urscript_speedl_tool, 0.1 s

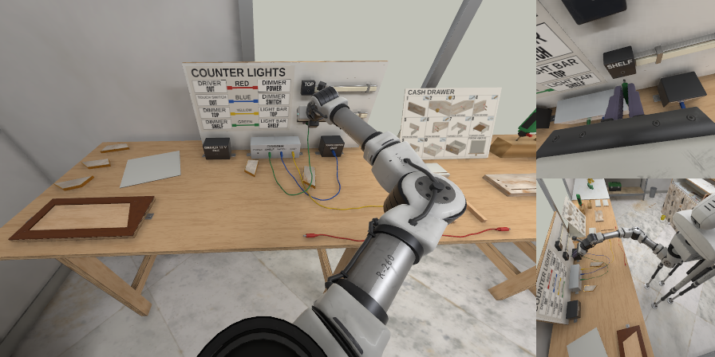R 157 335 741, -3 62 79, 100 1 3, 10. Base. Head -4 41. Camera 511, 0 66 76, 100 0 0

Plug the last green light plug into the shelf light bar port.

speedl(in_tool([0.031, 0.002, 0.040, 0.00, 0.00, 0.00]), a=5)
rq_move(254)
set_base([0.000, 0.000, 0.00])
set_head([0.00, 0.00])
